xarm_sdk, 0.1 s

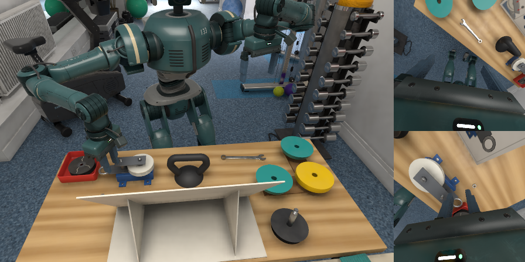R 371 -411 113, 1 1 -100, 66 -76 0, 29. L 404 103 311, 0 0 -100, 0 -100 0, 110. Base. Camera 935 -423 655, -68 38 -63, 49 87 0
right.set_servo_cartesian([371.0, -410.9, 113.1, 179.9, -0.7, 40.9])
right.set_gripper_position(227)
left.set_servo_cartesian([403.9, 103.3, 311.2, 180.0, 0.0, 0.1])
left.set_gripper_position(850)
base.move(0.0, 0.0, 0.0)

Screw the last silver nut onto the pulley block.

right.set_servo_cartesian([375.0, -428.3, 113.1, 179.5, -0.5, 67.4])
right.set_gripper_position(238)
base.move(-0.1, 0.1, 0.0)
